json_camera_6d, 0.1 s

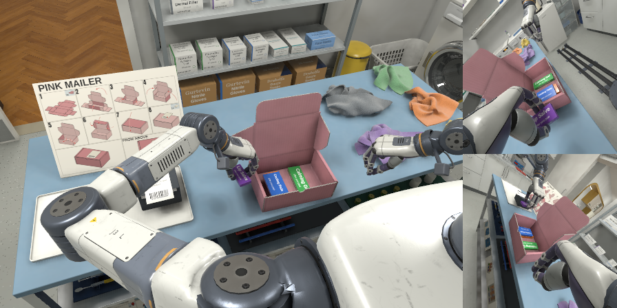R 391 45 905, -17 61 77, -89 -43 15, 0, tips 15 41 124, 24 50 125, 6 50 125, -10 41 60, -22 40 55. L 25 55 911, -2 68 73, -92 27 -28, 30, tips 17 -25 124, 24 -71 125, 6 -70 125, -10 -43 56, -22 -42 51. Base. Camera 833, 1 -68 -74
{"right": {"position": [0.391, 0.045, 0.905], "rotation": [-0.426, 0.661, -0.618, -0.889, -0.431, 0.152], "gripper": 0.000, "thumb": [0.015, 0.041, 0.124], "index": [0.024, 0.050, 0.125], "middle": [0.006, 0.050, 0.125], "ring": [-0.010, 0.041, 0.060], "little": [-0.022, 0.040, 0.055]}, "left": {"position": [0.025, 0.055, 0.911], "rotation": [0.386, 0.680, -0.624, -0.922, 0.271, -0.275], "gripper": 0.030, "thumb": [0.017, -0.025, 0.124], "index": [0.024, -0.071, 0.125], "middle": [0.006, -0.070, 0.125], "ring": [-0.010, -0.043, 0.056], "little": [-0.022, -0.042, 0.051]}, "base": [0.000, 0.000, 0.000]}

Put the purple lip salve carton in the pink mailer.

{"right": {"position": [0.392, 0.045, 0.905], "rotation": [-0.426, 0.661, -0.618, -0.889, -0.432, 0.151], "gripper": 0.000, "thumb": [0.016, 0.044, 0.123], "index": [0.023, 0.048, 0.125], "middle": [0.006, 0.049, 0.124], "ring": [-0.010, 0.041, 0.059], "little": [-0.021, 0.041, 0.054]}, "left": {"position": [0.091, 0.040, 0.928], "rotation": [0.312, 0.703, -0.640, -0.950, 0.221, -0.220], "gripper": 0.015, "thumb": [0.018, -0.040, 0.121], "index": [0.023, -0.064, 0.124], "middle": [0.006, -0.062, 0.123], "ring": [-0.010, -0.043, 0.056], "little": [-0.022, -0.042, 0.051]}, "base": [0.000, 0.000, 0.000]}
